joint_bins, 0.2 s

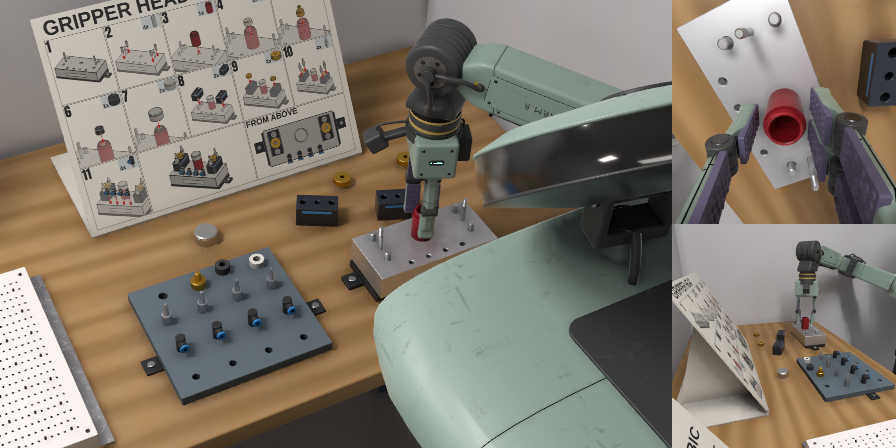R joints 80 103 -75 115 -72 97 -28, 620 -146 85, 0 0 -100, 91 -41 0, 38. Torso joints 618. Base. Camera -271 483 1070, 64 -36 -68, -47 -88 3

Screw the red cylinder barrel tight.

128 128 128 128 128 128 127 0 128 128 128 128
